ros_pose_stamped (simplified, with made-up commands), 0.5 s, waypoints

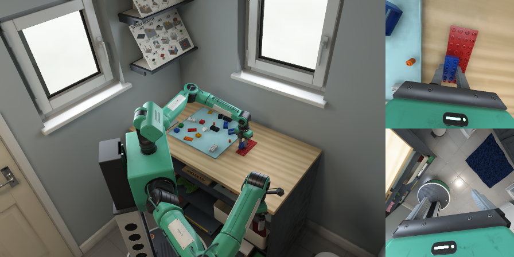R 447 -366 271, 0 0 -100, 0 -100 0, 110. L 635 328 37, -1 0 -100, 60 -80 0, 30. Base. Camera 123 -1094 1374, 11 78 -62, 98 -20 -8
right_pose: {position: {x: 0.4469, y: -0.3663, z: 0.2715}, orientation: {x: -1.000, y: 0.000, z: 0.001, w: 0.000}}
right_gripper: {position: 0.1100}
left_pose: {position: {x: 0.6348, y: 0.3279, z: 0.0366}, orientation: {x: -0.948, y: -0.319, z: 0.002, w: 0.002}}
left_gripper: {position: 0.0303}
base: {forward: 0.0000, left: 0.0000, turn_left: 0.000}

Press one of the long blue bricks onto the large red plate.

right_pose: {position: {x: 0.4467, y: -0.3663, z: 0.2715}, orientation: {x: -1.000, y: 0.000, z: 0.001, w: 0.001}}
left_pose: {position: {x: 0.6348, y: 0.3270, z: 0.0316}, orientation: {x: -0.948, y: -0.318, z: 0.002, w: 0.002}}
left_gripper: {position: 0.0176}
